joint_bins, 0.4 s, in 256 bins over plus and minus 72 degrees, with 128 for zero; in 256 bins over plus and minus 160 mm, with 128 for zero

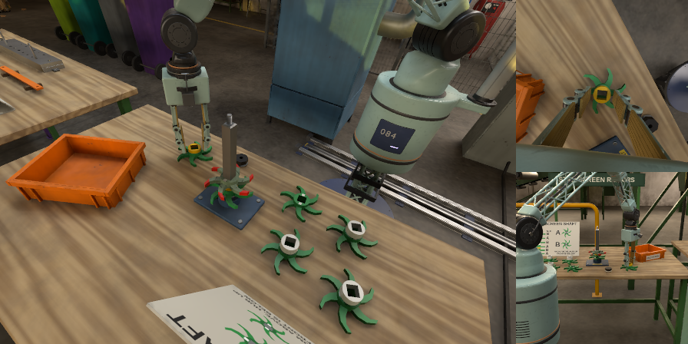R joints 42 52 96 0 32 -92, 642 -557 828, 0 0 -100, -76 65 0, 57. Torso joints 151. Base. Camera 1098 -48 1320, -65 -36 -68, -54 84 8

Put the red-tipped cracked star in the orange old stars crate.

128 127 128 128 129 128 102 128 128 128 128
